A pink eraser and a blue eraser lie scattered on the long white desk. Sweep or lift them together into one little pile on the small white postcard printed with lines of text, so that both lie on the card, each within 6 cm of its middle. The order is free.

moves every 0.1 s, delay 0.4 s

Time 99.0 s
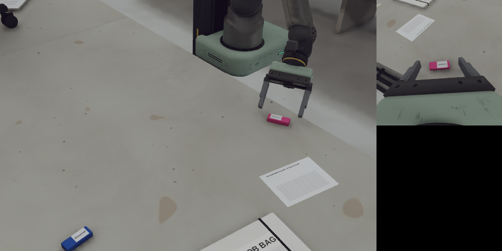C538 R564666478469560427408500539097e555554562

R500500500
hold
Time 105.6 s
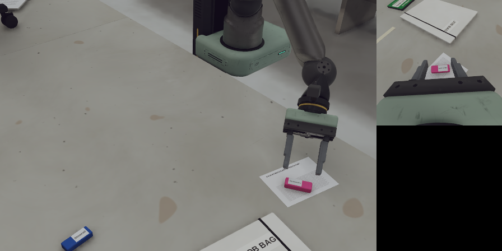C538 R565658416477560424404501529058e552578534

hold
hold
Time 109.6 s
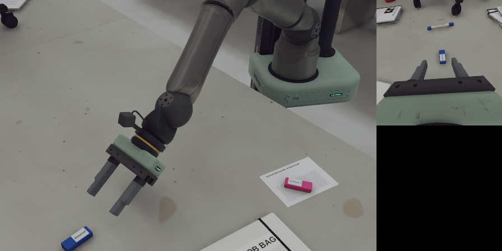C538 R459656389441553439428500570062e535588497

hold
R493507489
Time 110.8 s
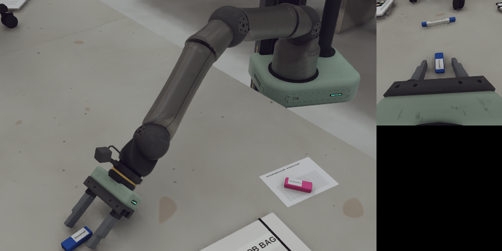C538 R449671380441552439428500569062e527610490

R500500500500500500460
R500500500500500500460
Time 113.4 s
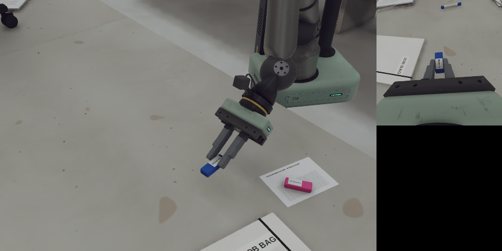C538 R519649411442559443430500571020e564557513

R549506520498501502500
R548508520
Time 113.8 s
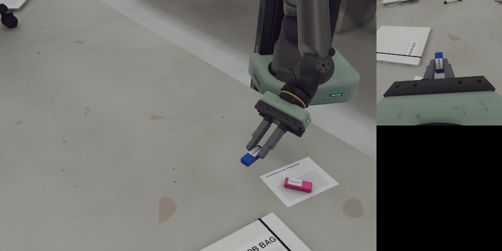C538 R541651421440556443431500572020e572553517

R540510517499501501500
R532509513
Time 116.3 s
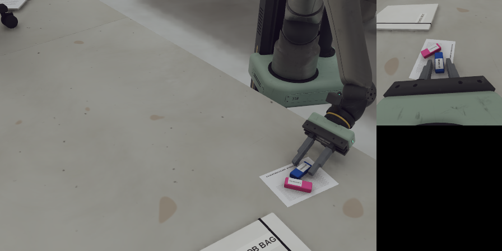C538 R570670429438552442432500573034e578562499

R517460516500500500540
R523460521500500500539
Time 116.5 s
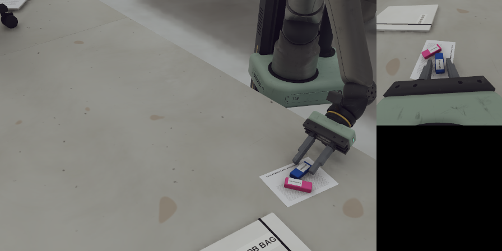C538 R570668429438552442432500573034e579561500

R524464522500500500533
R520472519
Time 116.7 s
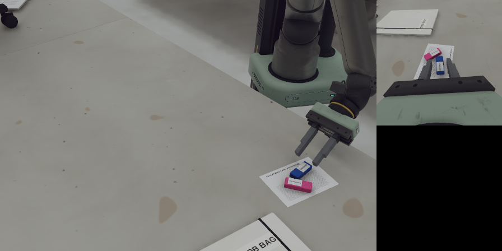C538 R571661430438552442432500573048e580557505

R513483512
R506493505
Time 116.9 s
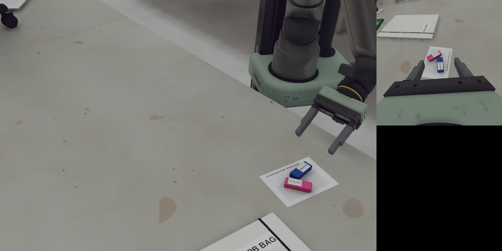C538 R576652434438552442432500573087e584552515

R501498501
hold
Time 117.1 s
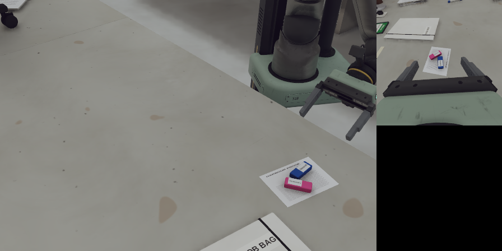C538 R581645439438552442432500573109e588548525

hold
hold
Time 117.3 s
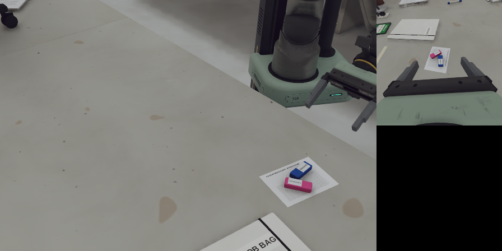C538 R583642441438552442432500573109e590546530

hold
hold
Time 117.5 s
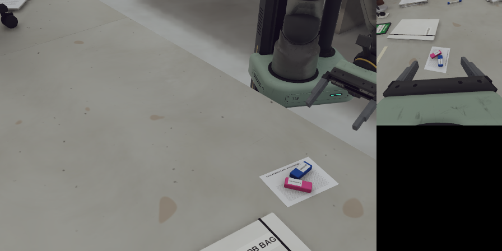C538 R583641441438552442432500573109e590546531

hold
hold
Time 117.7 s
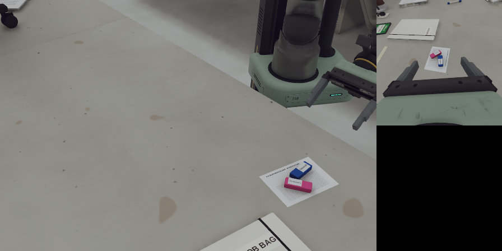C538 R583642441438552442432500573109e590546531

hold
hold
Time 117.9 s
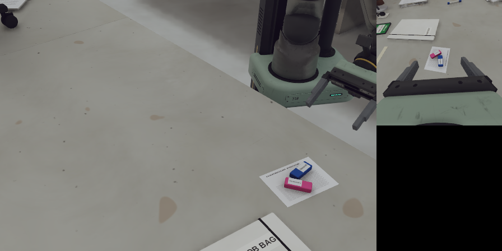C538 R583642441438552442432500573109e590546531

hold
hold
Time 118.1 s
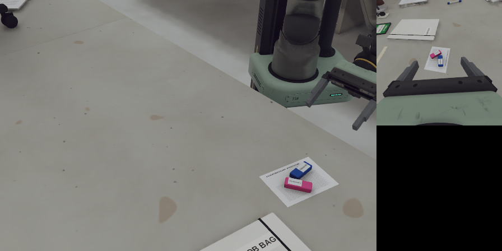C538 R583642441438552442432500573109e590546531

done
